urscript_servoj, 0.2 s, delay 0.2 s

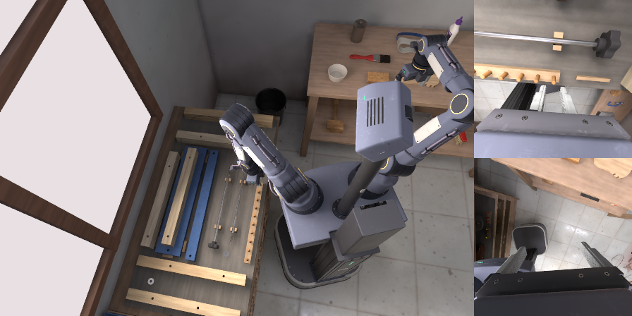R joints 9 -1 -4 98 -20 79 -10, 355 -372 400, 0 0 -100, 0 -100 0, 110. L joints 19 32 -24 138 13 11 17, 222 295 86, -8 -19 -98, 92 -38 0, 28. Torso joints 595. Base. Camera -368 391 1517, 46 -1 -89, -20 -98 -9
servoj([0.1604, -0.0212, -0.0763, 1.7119, -0.3473, 1.3785, -0.1819]) # right
rq_move(0) # right
servoj([0.3294, 0.5569, -0.4132, 2.4072, 0.2200, 0.1884, 0.2943]) # left
rq_move(190) # left
set_torso([0.595])
set_base([0.000, 0.000, 0.0000])

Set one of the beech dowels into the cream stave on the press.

servoj([0.1604, -0.0224, -0.0762, 1.7128, -0.3474, 1.3785, -0.1820]) # right
servoj([0.4599, 0.6837, -0.3029, 2.3727, 0.2413, 0.0747, 0.2573]) # left
set_base([0.000, 0.000, -0.0003])
